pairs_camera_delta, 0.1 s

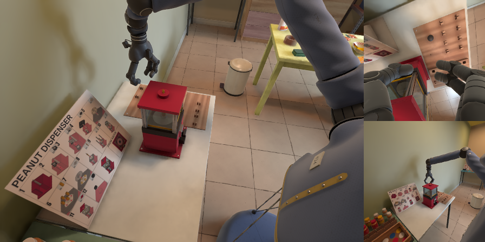R -169 -187 900, -4 68 74, 55 -60 58, 48, tips 0 -36 159, 15 34 160, -15 34 160. Base. Camera 788, 5 -67 -74

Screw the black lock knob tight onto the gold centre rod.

position x=-16 y=+20 z=+52 rotation rx=+0.3 ry=+3.9 rz=+5.3 grip=+1 thumb thumb_x=+0 thumb_y=+0 thumb_z=+0 index index_x=+0 index_y=+0 index_z=+0 middle middle_x=+0 middle_y=+0 middle_z=+0 | base forward=+0 left=+0 turn_left=+0.0
